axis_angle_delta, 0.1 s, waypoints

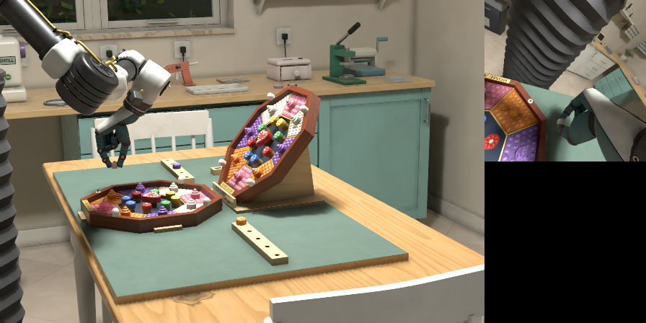R 272 -318 877, 1 -1 -100, -26 97 -1, 4, tips 15 32 124, 17 57 125, 7 45 63, -10 41 57, -22 42 51. Base. Camera -1392 -1274 1331, 91 34 -24, 35 -94 -2

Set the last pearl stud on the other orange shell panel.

position: -8.4 -0.4 -1.5; rotation: 0.17 0.06 0.98 3.0; gripper: 0.0; thumb: 0.1 1.1 -0.3; index: 0.1 -1.1 -0.4; middle: 0.0 0.0 0.0; ring: -0.1 0.2 -0.1; little: 0.0 0.0 0.0
base: 0.0 0.0 -0.1
